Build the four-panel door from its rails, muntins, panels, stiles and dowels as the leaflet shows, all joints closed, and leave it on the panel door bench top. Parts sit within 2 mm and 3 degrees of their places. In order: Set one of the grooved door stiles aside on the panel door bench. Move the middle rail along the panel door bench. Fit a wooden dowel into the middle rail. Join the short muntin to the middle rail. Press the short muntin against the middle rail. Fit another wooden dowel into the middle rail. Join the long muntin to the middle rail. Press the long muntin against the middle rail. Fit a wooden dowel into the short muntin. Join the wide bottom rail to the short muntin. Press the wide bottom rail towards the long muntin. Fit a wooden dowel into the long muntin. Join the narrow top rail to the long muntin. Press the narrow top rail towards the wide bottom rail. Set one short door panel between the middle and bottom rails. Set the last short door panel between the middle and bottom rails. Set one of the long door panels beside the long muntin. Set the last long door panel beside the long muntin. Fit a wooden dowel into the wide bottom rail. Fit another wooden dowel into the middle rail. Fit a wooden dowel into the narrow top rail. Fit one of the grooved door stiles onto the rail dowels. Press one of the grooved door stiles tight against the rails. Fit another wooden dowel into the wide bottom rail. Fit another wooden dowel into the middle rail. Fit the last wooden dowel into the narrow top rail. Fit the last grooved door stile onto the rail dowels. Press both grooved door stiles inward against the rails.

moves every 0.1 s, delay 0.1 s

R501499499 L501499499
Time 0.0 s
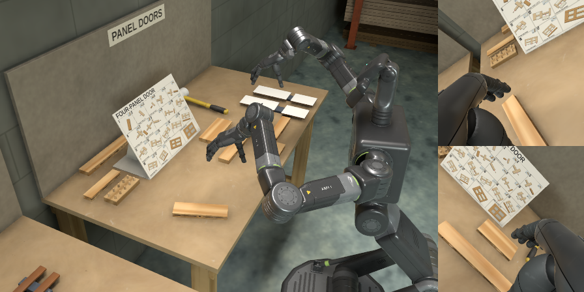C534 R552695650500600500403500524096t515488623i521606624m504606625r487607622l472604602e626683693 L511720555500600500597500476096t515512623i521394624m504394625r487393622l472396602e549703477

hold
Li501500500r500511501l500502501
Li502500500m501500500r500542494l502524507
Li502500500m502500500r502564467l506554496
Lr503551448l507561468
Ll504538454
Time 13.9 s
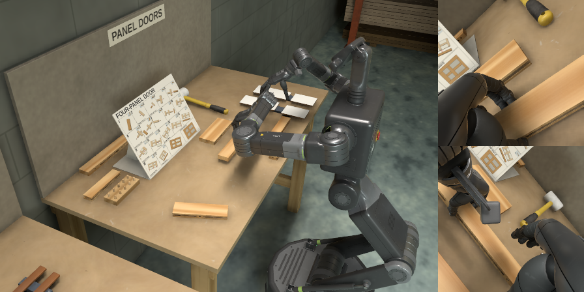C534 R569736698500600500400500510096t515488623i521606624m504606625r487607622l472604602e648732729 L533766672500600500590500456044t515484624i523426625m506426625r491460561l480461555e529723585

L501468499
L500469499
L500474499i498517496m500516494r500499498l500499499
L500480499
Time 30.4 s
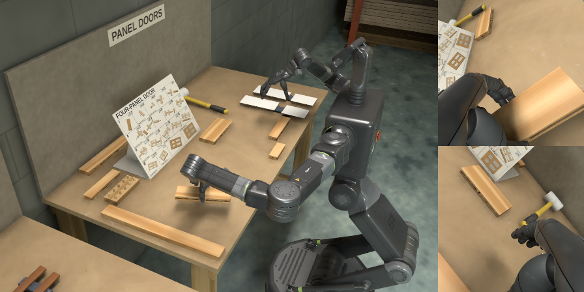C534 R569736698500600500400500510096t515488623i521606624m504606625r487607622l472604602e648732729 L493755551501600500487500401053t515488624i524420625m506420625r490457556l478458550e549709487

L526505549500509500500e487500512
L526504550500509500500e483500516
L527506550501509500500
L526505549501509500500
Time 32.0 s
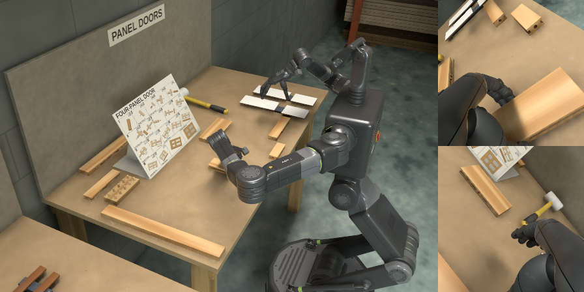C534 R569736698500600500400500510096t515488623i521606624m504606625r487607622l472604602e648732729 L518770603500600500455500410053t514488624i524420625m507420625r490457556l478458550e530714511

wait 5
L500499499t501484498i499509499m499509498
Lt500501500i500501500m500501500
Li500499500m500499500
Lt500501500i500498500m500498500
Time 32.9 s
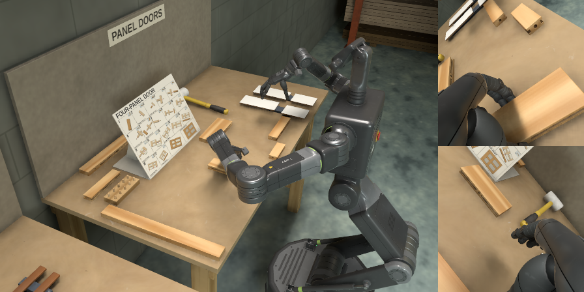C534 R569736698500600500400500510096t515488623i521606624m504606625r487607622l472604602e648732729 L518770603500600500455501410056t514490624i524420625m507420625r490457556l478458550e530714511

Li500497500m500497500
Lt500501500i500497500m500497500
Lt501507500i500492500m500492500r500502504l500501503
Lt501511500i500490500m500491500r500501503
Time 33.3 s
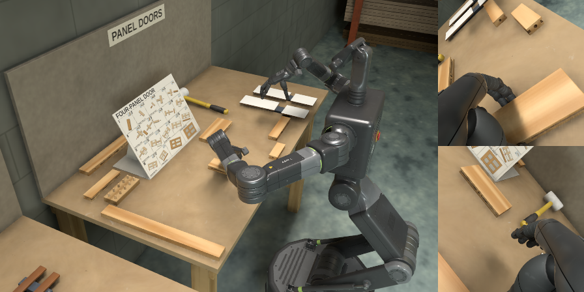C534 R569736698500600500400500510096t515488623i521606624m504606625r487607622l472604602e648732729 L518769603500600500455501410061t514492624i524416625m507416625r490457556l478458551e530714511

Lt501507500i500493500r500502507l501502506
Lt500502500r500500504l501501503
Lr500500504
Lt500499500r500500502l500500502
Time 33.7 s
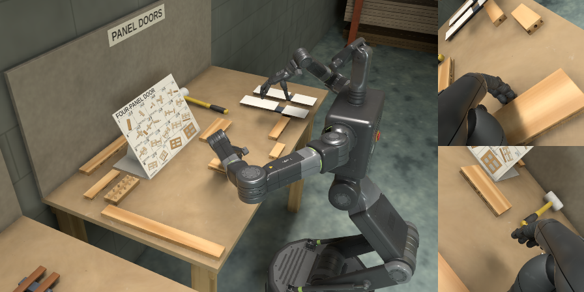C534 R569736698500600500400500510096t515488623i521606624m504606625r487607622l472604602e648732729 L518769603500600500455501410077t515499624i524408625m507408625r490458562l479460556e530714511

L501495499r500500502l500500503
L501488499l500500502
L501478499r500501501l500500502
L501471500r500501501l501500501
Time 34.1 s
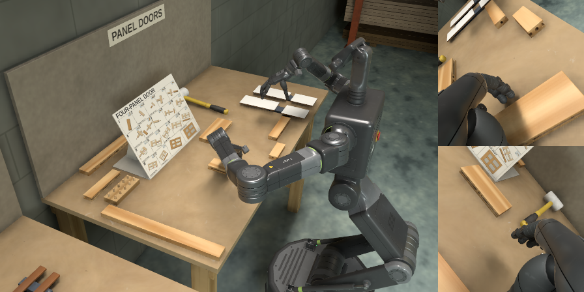C534 R569736698500600500400500510096t515488623i521606624m504606625r487607622l472604602e648732729 L518766603500600500455500410076t515499624i524408625m507408625r490458564l478461558e530713510

L500469500
L501474499r500501501
L501482499e500491499
hold
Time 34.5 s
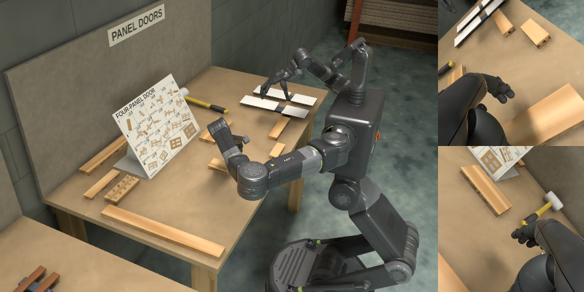C534 R569736698500600500400500510096t515488623i521606624m504606625r487607622l472604602e648732729 L519756603500600501455501410076t515499624i524408625m507408625r490460566l479461559e530710510

L500497500
hold
hold
hold
Lt500501500i499498500m499505499
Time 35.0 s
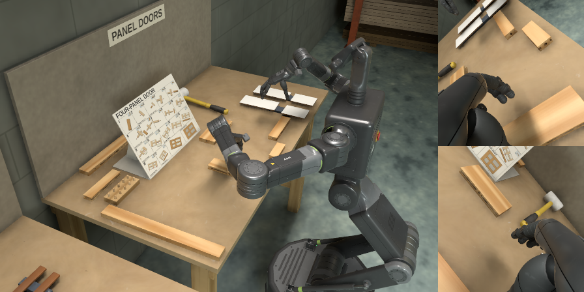C534 R569736698500600500400500510096t515488623i521606624m504606625r487607622l472604602e648733729 L518754603500600500455501410076t515499624i524408625m507408625r490460566l479461559e530708510

Lt500505500i496493500m498523491
Lt500510500i494490500m499544470
Lt500511499i493491499m500540455
Lt500508498i495494498m502523464
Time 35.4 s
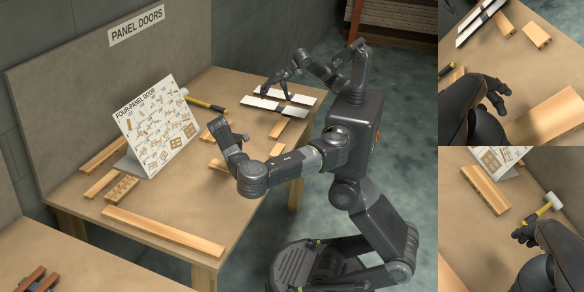C534 R569736698500600500400500510096t515488623i521606624m504606625r487607622l472604602e648733729 L518754603500600500455501410070t515509624i518397625m505450597r490460566l479461559e530708510

Lt500504499
Lm500502493
Lm500500495
hold
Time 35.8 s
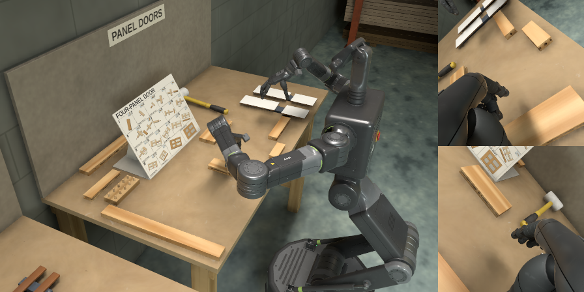C534 R569736698500600500400500510096t515488623i521606624m504606625r487607622l472604602e648733729 L518754603500600500455501410070t515513623i515399625m506457577r490460566l479461559e530708510

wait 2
Ri499500500m500493500r500498500
Ri497500500m500467494r500480501l501492504
Ri495500500m501444473r501448487l503463506
Ri495500500m502449457r502438457l507439486
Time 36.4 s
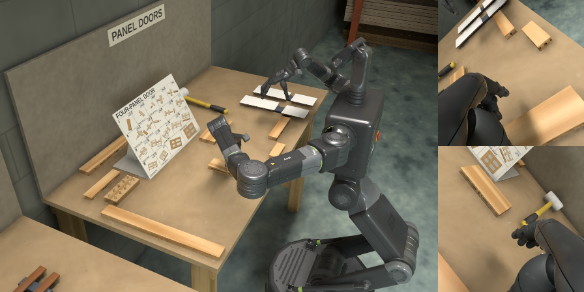C534 R569736698500600500400500510092t515488623i519606624m504584623r488594623l472599605e648733729 L518754603500600500455501410070t515513623i515399625m506456575r490460566l479461559e530708510

Rm502472460r502458447l506446460
Rm501492478r502486461l505473456
Rm501497492r501499487l501496474
Rm500499495r500500498l500500491
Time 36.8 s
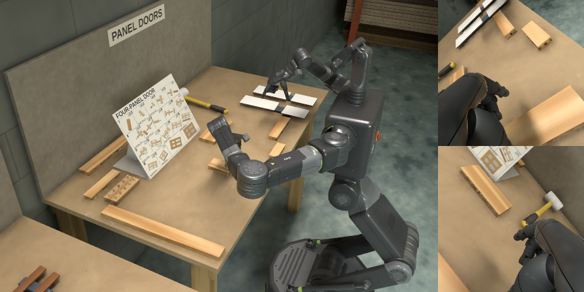C534 R569736698500600500400500510072t515488623i515605624m506544580r490540571l479538572e648733729 L518754603500600500455501410070t515513623i515399625m506456575r490460566l479461559e530708510

Rm500500496r500500498
Rr500501497l500500498
Rr500500498l500500498
Rr500500498
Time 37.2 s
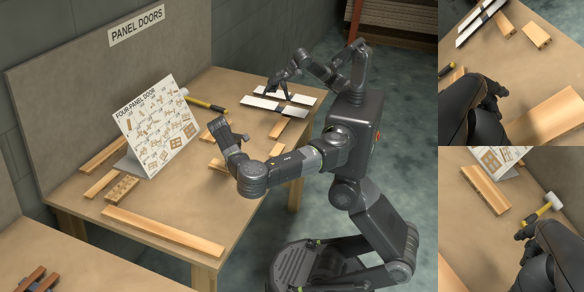C534 R569736698500600500400500510072t515488623i515605624m506543574r490541567l479538562e648733729 L518754603500600500455501410070t515513623i515399625m506456575r490460566l479461559e530708510

Rl500500498
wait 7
L489497496500498504500t501498501i500501500
L476494492501495507500t500493501i500506500
L463492488501492511500t500488501i500510500
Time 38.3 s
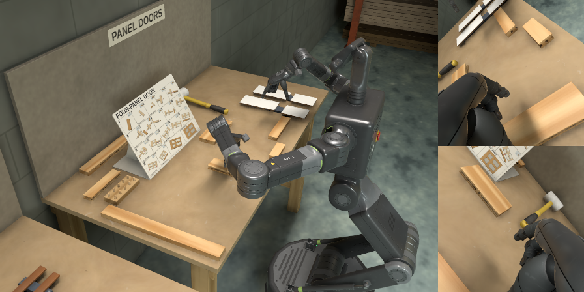C534 R569736698500600500400500510072t515488623i515605624m506544574r490540566l478539560e648733729 L515754602497600500457499410068t515512623i515401626m506456575r490460566l479461559e530708510

L455491486501490513500t500486501
L449492486501489515500i500509491
L446494485501489515500i500511484
L447496485501489515500t500499497i501511483e502496497
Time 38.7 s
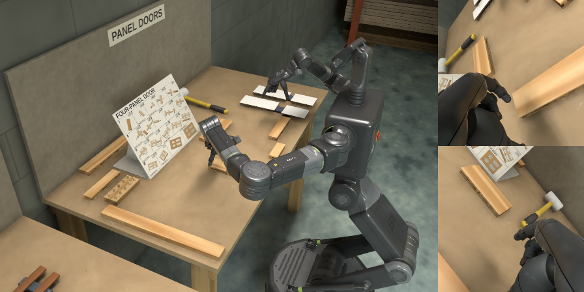C534 R569736698500600500400500510072t515488623i515605624m506544574r490540566l478539560e648733729 L496751597479598500471494405046t515496625i515415621m506456575r490460566l479461559e532707507

L446498485502488516500t500495493i501509490e502496497
L447499485502488516500t500490486i501510497
L447500485501488516500t500489484i501511500
L447500486501489516500t501490488i501505500
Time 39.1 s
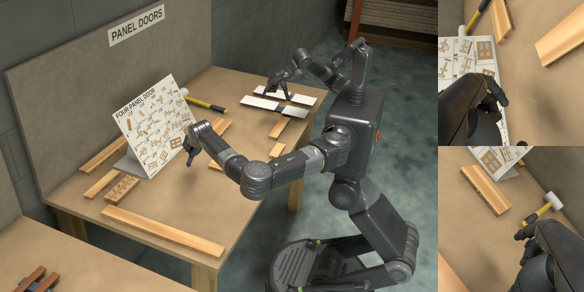C534 R569736698500600500400500510072t515488623i515605624m506544574r490540566l478539560e648732729 L470750589457590496491491401028t516486612i517430608m506456575r490460566l479461559e532706506

L446501486501489516500t501490494i501505499
L446501486501488516500t501490498i500503500
L447501486501488516500t500495499i500502499
L447503486501489516500t500497498i501506497m500500498r500499498l500500499e493503513
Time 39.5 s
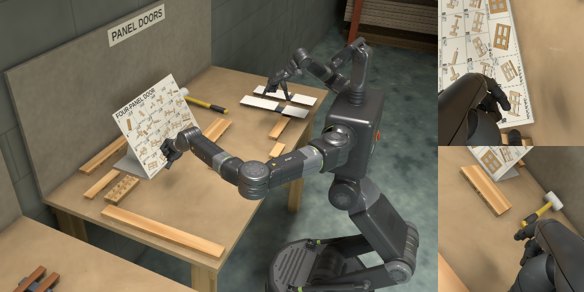C534 R569736698500600500400500510072t515488623i515605624m506544574r490540566l478539560e648732729 L450750583442581489507491401016t517476606i517434608m506456574r490460566l479461559e531708508

L447504486501489516500t500501500i500501500m500501500r500499500l500501500
L447506487501489516500t501497501m500500501
L449509488501489516500t501497501m500500501r500500501l500500501
L457513490501491514500t500498499i500502499
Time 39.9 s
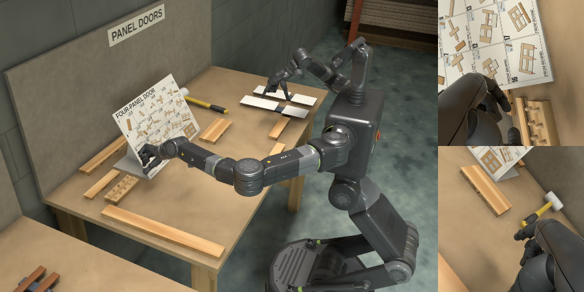C534 R569736698500600500400500510072t515488623i515605624m506544574r490540566l478539560e649732729 L425753576427565478526497404012t517473607i518436608m506457574r490459566l479461559e526711518

L467516492501493511500t500493497i501507497m500500497r500500498l500499498
L480516495501496507500t500499500i500499500m500499500r500501500l501500500
L491513498m500500501r500500501
L498508500500499501500
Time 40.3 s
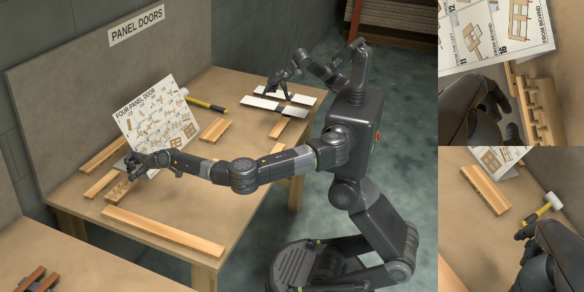C534 R569736698500600500400500510072t515488623i515605624m506544574r490540566l478539560e649732729 L414759573423558474533500405009t517470606i518437607m506456574r490460566l479461559e524716524

hold
hold
L501500500
hold
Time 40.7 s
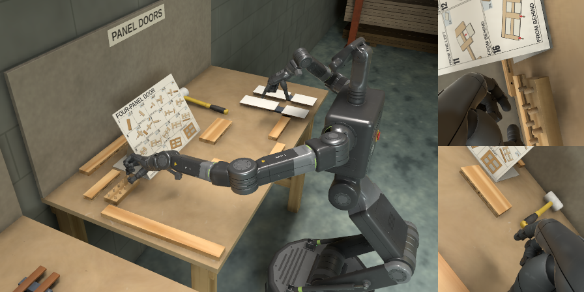C534 R569736698500600500400500510072t515488623i515605624m506544574r490540566l478539560e649732729 L414760573423558473533500406010t517471606i518435607m506457574r490460566l479461560e524717525

hold
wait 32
L502501500
L502504500
L502508499
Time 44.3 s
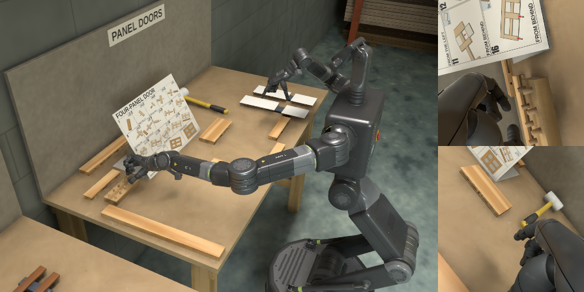C534 R569736698500600500400500510072t515488623i515605624m506544574r490540566l478539560e649732729 L414761573423558473533500406010t517471606i518435607m506457574r490460566l479461560e524718525

L501510499
L501510500
L501510500
L501508499
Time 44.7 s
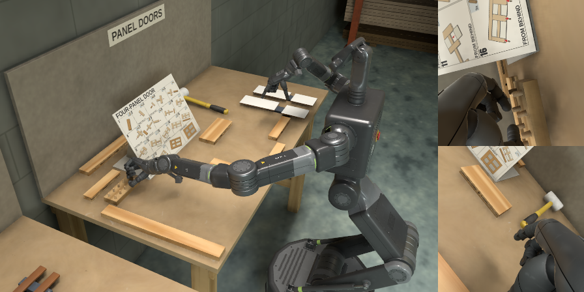C534 R569736698500600500400500510072t515488623i515605624m506544574r490540566l478539560e649732729 L415764573423558473533500406010t517471606i518435607m506457574r490460566l479461560e524719525

L501505499
L501502500
hold
hold
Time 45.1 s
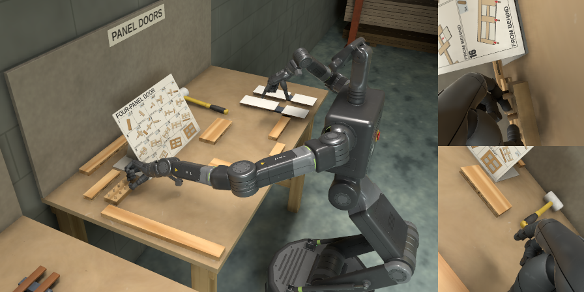C534 R569736698500600500400500510072t515488623i515605624m506544574r490540566l478539560e649732729 L415767573423558473533500406010t517471606i518435607m506457574r490460566l479461560e524721526

Lt500498500i500502500
Lt500495500i500505500
hold
Li500505500
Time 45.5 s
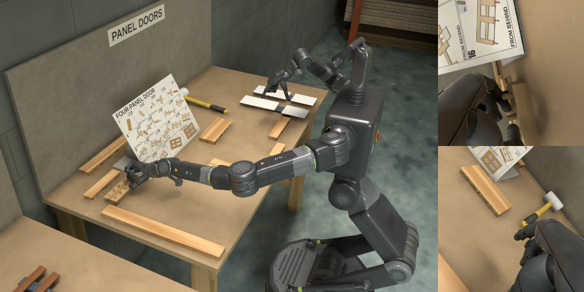C534 R569736698500600500400500510072t515488623i515605624m506544574r490540566l478539560e649732729 L415767573423558473533500406008t517469606i518437608m506457574r490460566l479461560e524721526

Li500505500
Lt500499500i500505500
Lt500498500i500505500
Lt500497500i500505500
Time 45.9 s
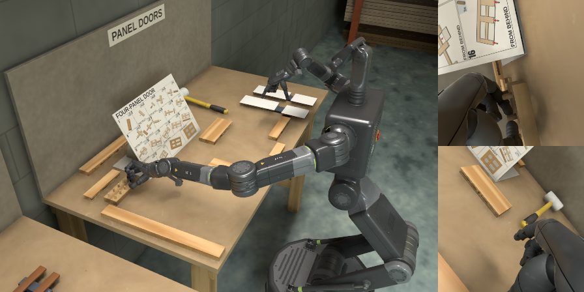C534 R569736698500600500400500510072t515488623i515605624m506544574r490540566l478539560e649732729 L415767573423558473533500406001t517466606i518443608m506457574r490460566l479461560e524721526

Li501505500
Lt500500499i500502498m500500499r500500499
Lt501498498i501503497m500500497r500500497l500500498
Ll500500497
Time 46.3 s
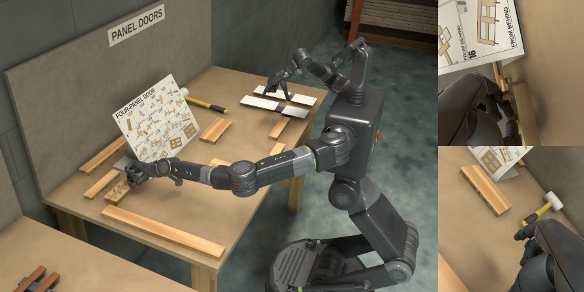C534 R569736698500600500400500510072t515488623i515605624m506544574r490540566l478539560e649732729 L415767573423558473533500406000t517465607i519446609m506457574r490460566l479461560e524721526

L501498499t501495498i501504498m500500497r500500497
L501496500m500500497r500500497l501500497
L501492500t500496499m500500497r500500497
L501488500m500500497r500500497l501499498
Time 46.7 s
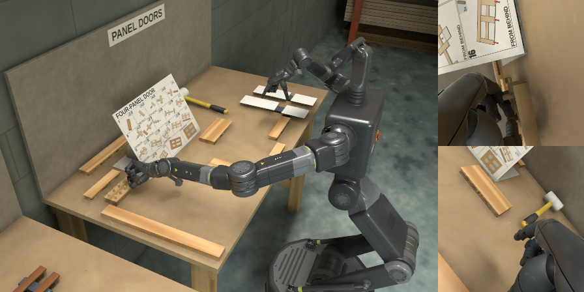C534 R569736698500600500400500510072t515488623i515605624m506544574r490540566l478539560e649732729 L415767573423558473533500406000t518464606i519446608m506457570r490460563l479461557e524720526

L501485499m500500497r500500497l500499498
L501481500
L502478500m500499497r500499498l500499498
L502478500t501498499i500502499m500499498l500499499e498488497
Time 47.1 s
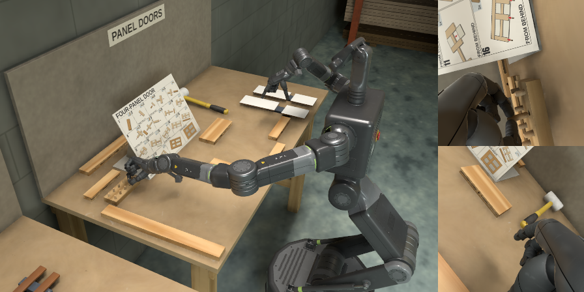C534 R569736698500600500400500510072t515488623i515605624m506544574r490540566l478539560e649732729 L414762573423558473533500406000t517464606i519446608m506457567r490460559l479460554e524718525

L501481500m500499500r500499500
L500488499m500500502r500499501l500500501
L501495500l500501502
Lm500501502r500500501
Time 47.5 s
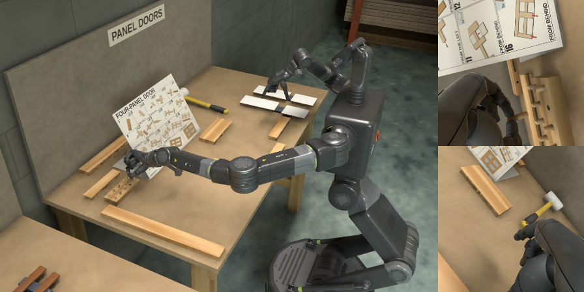C534 R569736698500600500400500510072t515488623i515605624m506544574r490540566l478539560e648732729 L415755573423558473533500406000t517464606i519446608m507456566r490459559l479459553e524714523

hold
hold
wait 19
Re506489503
Re513478506
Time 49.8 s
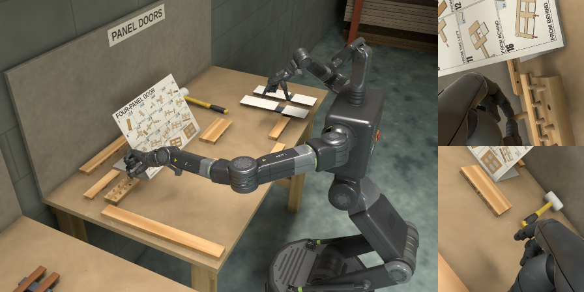C534 R568736698500600500400500510072t515488623i515605624m506544574r490540566l478539560e649731729 L415755573423558473533500406000t517464606i519446608m507457568r490459560l478460554e524714523

Re515472506
Re515473505
Re514475504
Re512478503
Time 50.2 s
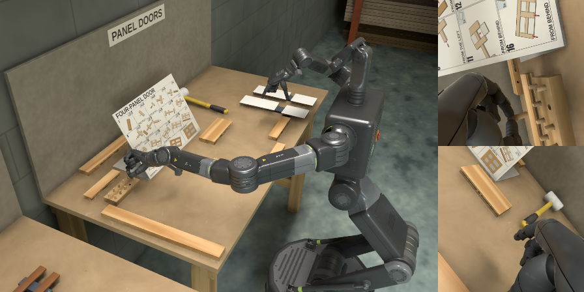C534 R569736698500600500400500510072t515488623i515605624m506544574r490540566l478539560e654723731 L415755573423558473533500406000t517464606i519446608m507457568r490459560l478460554e524714523

Re510481502
Re508481501
Re506482500
hold
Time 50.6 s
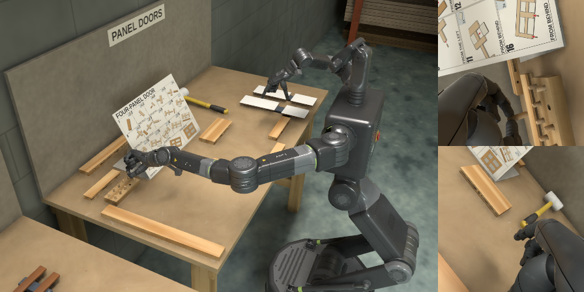C534 R569736698500600500400500510072t515488623i515605624m506544574r490540566l478539560e658712732 L415755573423558473533500406000t517464606i519446608m507457568r490459560l478460554e524714523

hold
hold
hold
hold
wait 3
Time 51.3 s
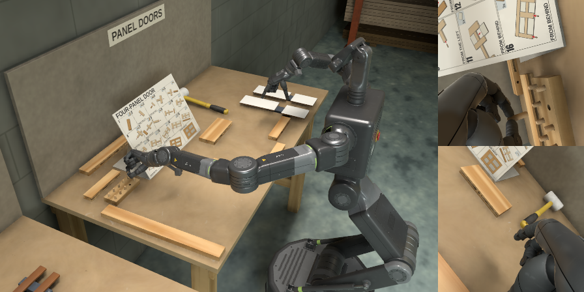C534 R569736698500600500400500510072t515488623i515605624m506544574r490540566l478539560e659712732 L415755573423558473533500406000t517464606i519446608m507457568r490459560l478460554e524714523

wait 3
R494502492499501501500t500502501i500492502 L509498500502498498500
R487505482497502501500t500507502i500487502 L518498502505497494500
R479508471496504501500t500512501i500484501 L527498503508495490500
R474510465495505501500t500513501i500488500e456510500 L532499504510494488500
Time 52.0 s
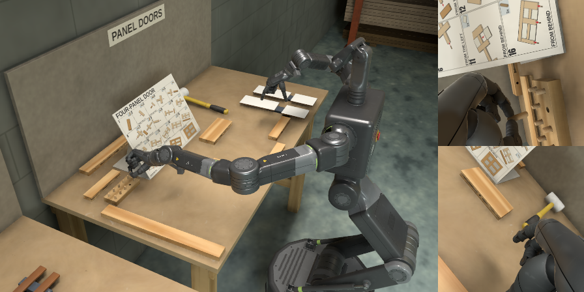C534 R566737695499600498401499511066t515490624i515598625m506544574r490540566l478539560e655713733 L418755574426561473535502407000t517464606i519446608m507457568r490459560l478460554e525714521

R472511459494505502500i500489500e452511497 L536498504512493487500
R473512457494505502500t500505499i500488500e452512494 L538497504512493486500
R476512455494505503500t500504498i500488500 L538496504512493485500
R478512454494506502500t500508499i500488500 L538496505512493485500
